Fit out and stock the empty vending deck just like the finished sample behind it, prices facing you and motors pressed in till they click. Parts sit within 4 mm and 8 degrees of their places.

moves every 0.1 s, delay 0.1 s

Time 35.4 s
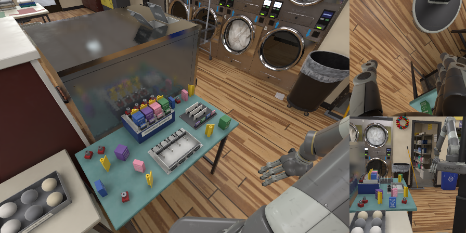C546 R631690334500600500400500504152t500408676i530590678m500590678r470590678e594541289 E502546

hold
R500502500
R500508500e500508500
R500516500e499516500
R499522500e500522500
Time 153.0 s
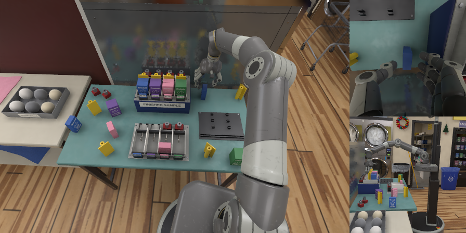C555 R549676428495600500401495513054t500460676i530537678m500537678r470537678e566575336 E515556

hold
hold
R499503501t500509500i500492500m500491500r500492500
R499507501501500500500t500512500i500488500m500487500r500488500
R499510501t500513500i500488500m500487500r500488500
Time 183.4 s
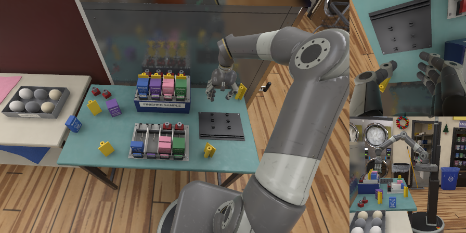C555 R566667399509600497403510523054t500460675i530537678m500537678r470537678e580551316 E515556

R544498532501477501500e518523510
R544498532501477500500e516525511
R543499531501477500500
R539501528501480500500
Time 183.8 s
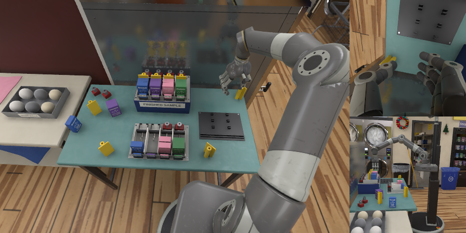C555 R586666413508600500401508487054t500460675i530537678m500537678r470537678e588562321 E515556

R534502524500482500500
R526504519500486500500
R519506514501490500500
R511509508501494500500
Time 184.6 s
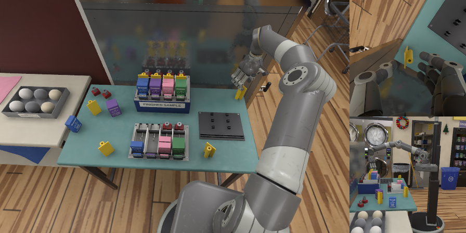C556 R604671426506600502410506456054t500460675i530537678m500537678r470537678e591579329 E515556

hold
hold
R499503500500499500500t500503500i500497500m500496500r500496500
R498507499501498499500t500511500i500489500m500488500r500488500
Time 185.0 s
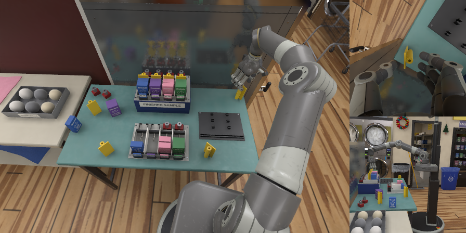C555 R603671426506600503410507456054t500460675i530537678m500537678r470537678e591579329 E515556

R498511499501498499500m500488500
R499512500t500511500i500489500m500488500r500488500
R500513500t500511500i500490500m500495500r500495500
R500511500t500504500i500496500m500495500r500495500
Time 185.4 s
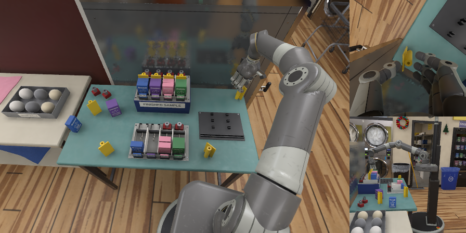C555 R603676426507600504411508454030t500471675i530526678m500524678r470525678e592579329 E515556

R500507500t500504500i500496500m500496500r500496500
R500504500i500501500m500498500r500499500
Rt500508498i500497499m500495498r500497499
Rt500513495i500495498m500493497r500495498
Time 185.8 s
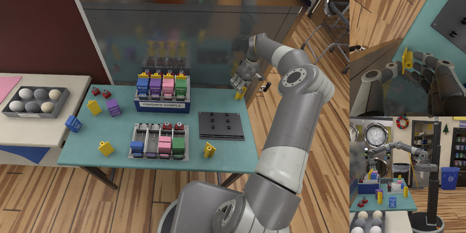C555 R603679426507600504411508454025t500474676i530522678m500523679r470521678e592581329 E515556

Rt500514495i500494498m500492497r500494498
Rt500511496m500490497
R500499500t500503500i500500501m500491498r500500501
R500492500t500501500i500502501r500502501
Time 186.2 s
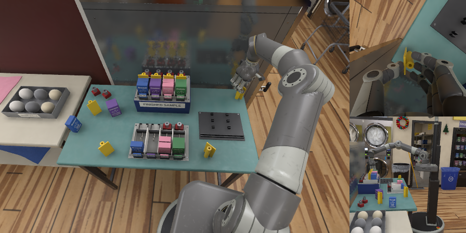C555 R603679426507600504411508454022t500479674i530517676m500525678r470516676e592581329 E515556

R500484499
R496481496500502500500r500502500
R491483492500506500500m500493498
R483486486499511501500
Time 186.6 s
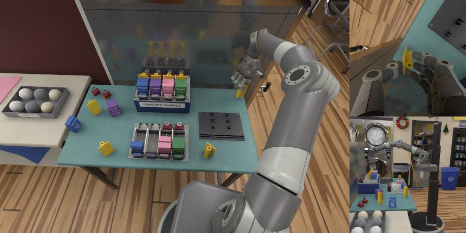C555 R602673425507600504410508456023t500477675i530518677m500524679r470518677e592577328 E515556

R475488480499516501500t500505499m500492498
R468489474500520500500t500506498i500499500r500499500e497470485
R463490470500523500500t500508497m500491497r500498499
R460490467499525501500t500509497i500498499m500490497r500497499
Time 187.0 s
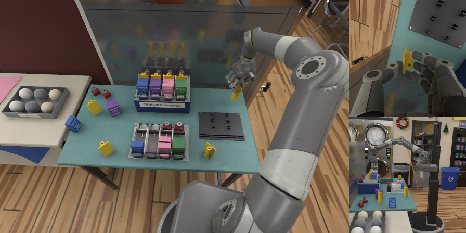C555 R590668415507600502402507481023t500477675i530518677m500524679r470519677e590566322 E515556

R459490467499526501500i500498499m500489496
R459490467499526501500t500509497i500497499m500488496
R459490467499526501500i500498500r500498500
R460490467500526501500r500499500
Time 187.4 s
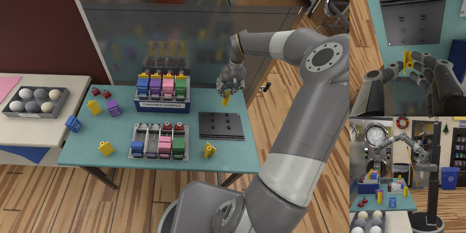C555 R572664400507600499402507521022t500478675i530516676m500524679r470516676e584552315 E515556

R460490467500526501500t500507498
R459490467499526502500
R460490467499525502500t500506499i500501501m500489497
R460490467499525501500t500505499r500501501
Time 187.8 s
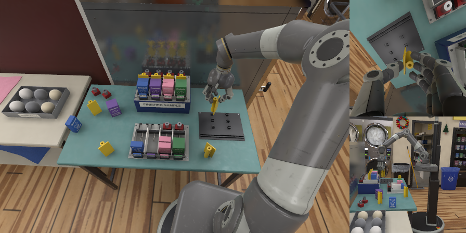C555 R554660386505600498418505557022t500478675i530515676m500524679r470515676e576541307 E515556

R460490467500526501500m500490498e481482482
R459490467500526501500t500504499i500501500m500491498r500502501e482483481
R460490467500526501500t500503499i500502500m500492497
R460490467500526501500t500501499m500493497r500502500
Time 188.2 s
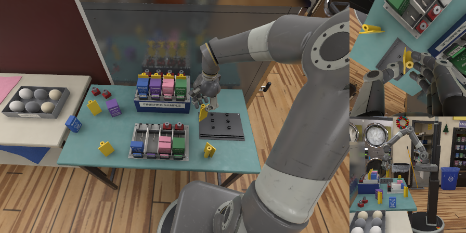C555 R536655371503600497446504584023t500478676i530517677m500524679r470517677e567532299 E515556

R460490467500525501500t500501500i500502501m500493498
R462491469499524501500
R465492471499522500500t500505499i500499500m500492498
R470495475500519500500t500507498r500499500
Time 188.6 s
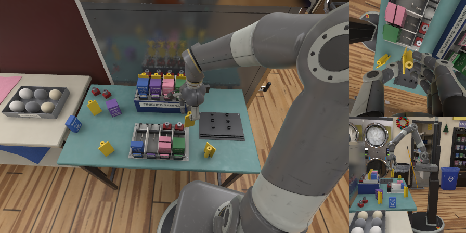C555 R519651357501600497481503598024t500476676i530519678m500523679r470518677e557525289 E515556

R475498480500516501500m500492498
R483503486500511501500t500506498
R490510492499507501500t500505499m500493498
R495520496t500503499i500501500
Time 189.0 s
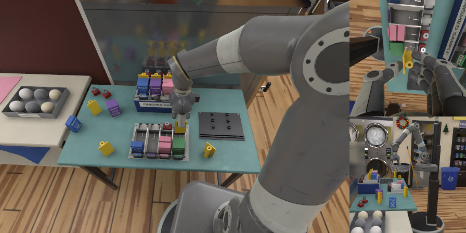C555 R509652349500600497502503600023t500477676i530517677m500523679r470517677e551523284 E515556

R498528499r500501500
R500530500t500502499m500493498
R501528500m500494498
R501522500501500500500m500493498
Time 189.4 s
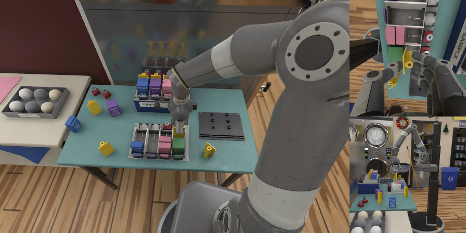C556 R508664348500600496504504600024t500476676i530518677m500523679r470518677e551526292 E515556

R500515500t500504499m500493498
R500508499t500506498i500499500m500492498r500499500
R500504499t500505498m500493498
Rt500503499i500501500m500494498r500500501
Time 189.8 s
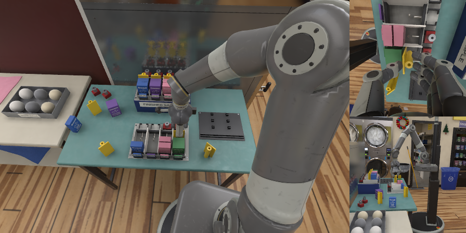C555 R508669348500600497504503600023t500476676i530518677m500523679r470518677e551529297 E515556

hold
hold
R501500499499503500500
R501500498499505500500
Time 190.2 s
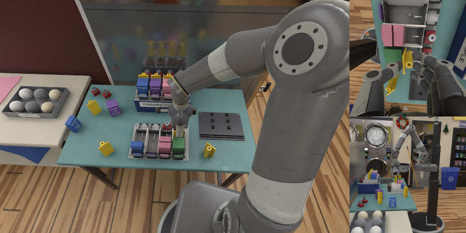C555 R508670348500600497505503600023t500476676i530519677m500523679r470518678e551529297 E515556

R501500497499504500500
R501500496
R500500496
R500500497
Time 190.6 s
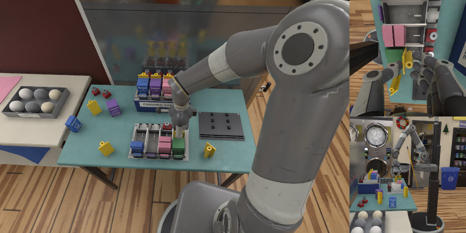C555 R509670347499600495510505599023t500476676i530519677m500523679r470518678e551529297 E515556

R500501498
hold
R500502500
R500503501
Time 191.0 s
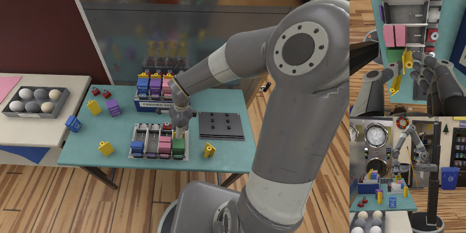C555 R509670346499600495510505599024t500476676i530519677m500523679r470518678e550529296 E515556

R500504501t500504499i500499500m500493498
R500505500r500500499
R500508499t500505499r500499499e503505507
R500511499
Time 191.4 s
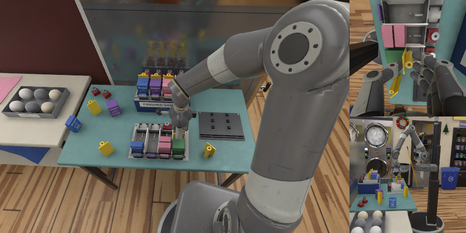C555 R509673346500600495510505599023t500476676i530518677m500523679r470518678e550530298 E515556

R501511500
R500509500
R500506500
R500503500t500503499i500501500m500494498r500501500
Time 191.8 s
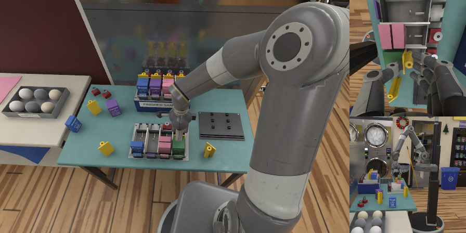C555 R509677346500600495510505599023t500476676i530518677m500523679r470518677e551532302 E515556

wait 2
R500500500t500502499m500496498
R500501500t500501500m500499500
Rt500499500m500501500
R500499500t500498500i500502500m500502500r500502500
R500493500t500496500i500504500m500503500r500504500
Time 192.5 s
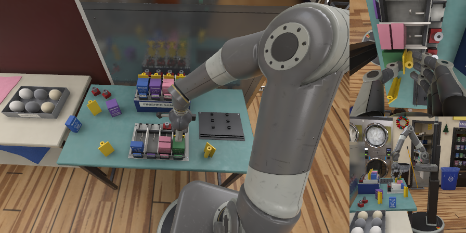C555 R509678346499600495510505599025t500476676i530519677m500524679r470519677e550532302 E515556

R500485500t500495500i500505500m500504500r500505500
R500481499t500494500i500508501m500505500r500508501
R500481499
R500484500m500501499
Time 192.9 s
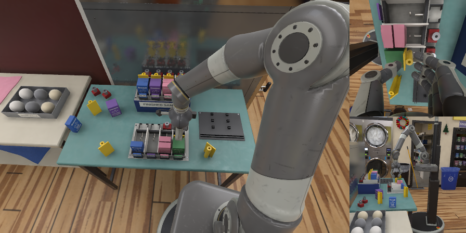C555 R509672346499600496510504599033t500471676i530524678m500528679r470523677e551530298 E515556

R500488501t500499500r500503500
R501493500
Ri500501500
hold
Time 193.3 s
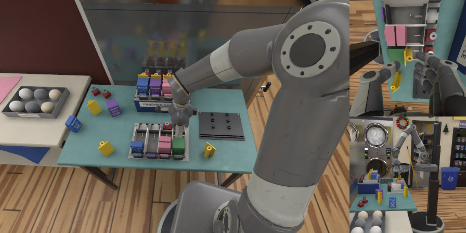C555 R509667346499600496510505599037t500469676i530528678m500529678r470528678e551527294 E515556

hold
B500500502
B500500506
B500500512
B500500518
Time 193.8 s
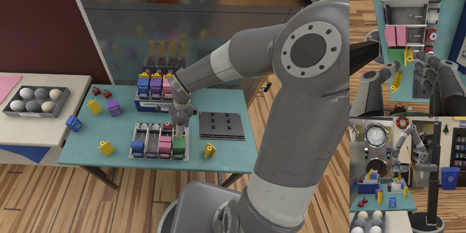C555 R509667346499600495510505599037t500469676i530529678m500529678r470529678e551527294 E515556

B500500525
R499500500 B500500531
B500500537
B500500542
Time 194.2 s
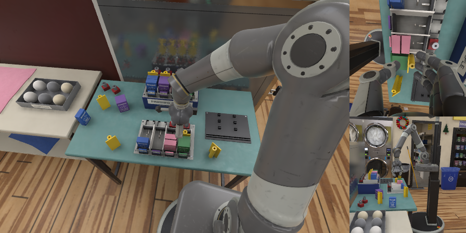C555 R509667346499600495510505599037t500469676i530529678m500529678r470529678e551528294 E515556

B500500547
B500500552
R499499500 B500500558
B500500562
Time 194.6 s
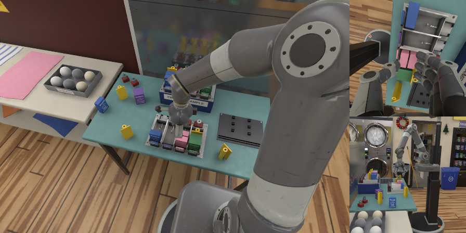C555 R508667346499600495510505599037t500469676i530529678m500529678r470529678e551528294 E515556

B500500566
R500500499 B500500569
B500500573
B500500576
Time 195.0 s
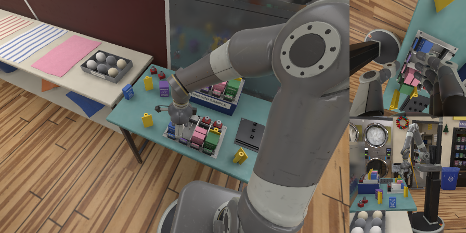C555 R508667346499600495510505599037t500469676i530529678m500529678r470529678e551528294 E515556

B500500579
B500500581
B500500582
B500500583
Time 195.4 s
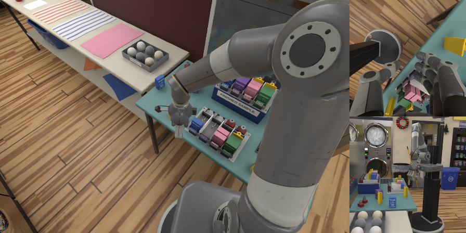C555 R508667346500600495510505599037t500469676i530529678m500529678r470529678e551528294 E515556

B500500584
B500500584
B500500584
B500500583
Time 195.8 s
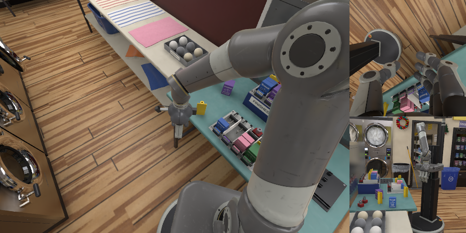C555 R508667346500600495510505599037t500469676i530529678m500529678r470529678e551528294 E515556

B500500582
B500500580
B500500578
B500500575
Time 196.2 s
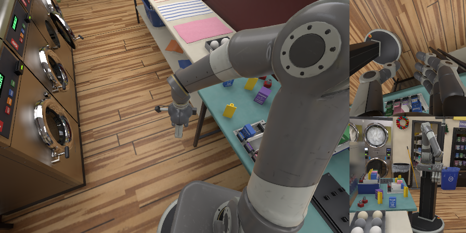C555 R508667346500600495510505599037t500469676i530529678m500529678r470529678e551527294 E515556

B500500573
B500500569
B500500565
B500500561
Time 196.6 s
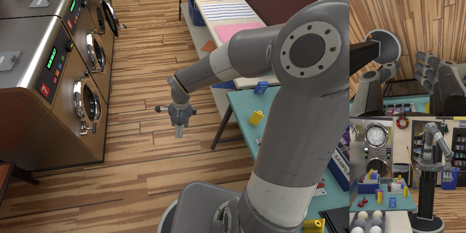C555 R508667346500600495510505599037t500469676i530529678m500529678r470529678e550527294 E515556

B500500556
B500500551
R501500500 B500500546
B500500541
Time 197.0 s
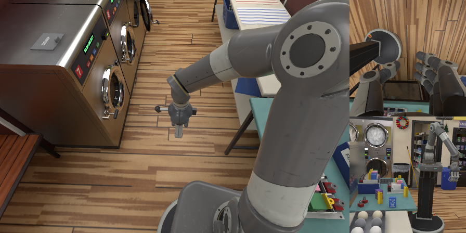C555 R508667346500600495510505599037t500469676i530529678m500529678r470529678e551527294 E515556

B500500535
B500500529
B500500523
B500500517
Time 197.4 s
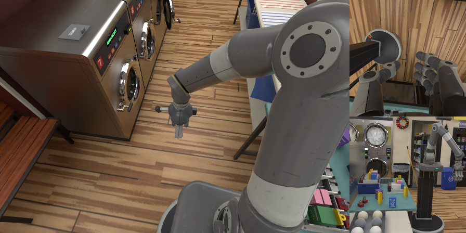C555 R508667346500600495510505599037t500469676i530529678m500529678r470529678e551527294 E515556

R501500501 B500500511
hold
R501500500 B504500500
B513500499
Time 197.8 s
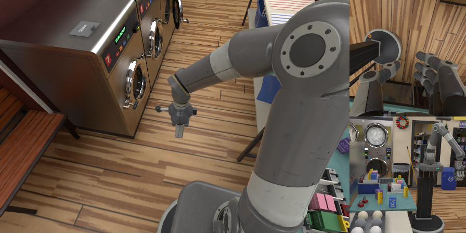C555 R509667346500600495510505599037t500469676i530529678m500529678r470529678e551528294 E515556

B523500499
B532500499
B540500499
B548500499
